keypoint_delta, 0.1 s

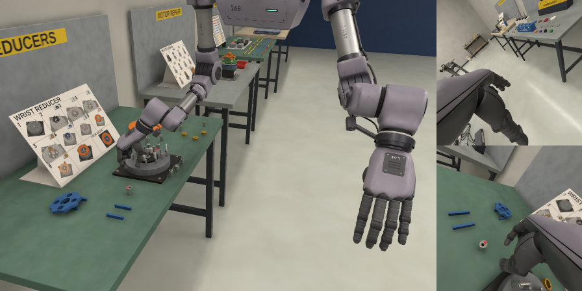R -303 597 987, -1 100 0, -95 -1 -30, 16, tips 15 23 124, 22 64 125, 5 43 73, -11 40 64, -27 37 58. L 289 392 469, 0 100 0, 42 0 91, 96, tips 15 12 123, 26 -105 124, 5 -106 125, -16 -106 122, -40 -102 103. Base. Camera 692, 1 46 89, 100 -3 0

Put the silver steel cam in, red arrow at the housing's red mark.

R494513481497500502509500496t501506499i500497499m500500499r500500499l500500499 L500500500
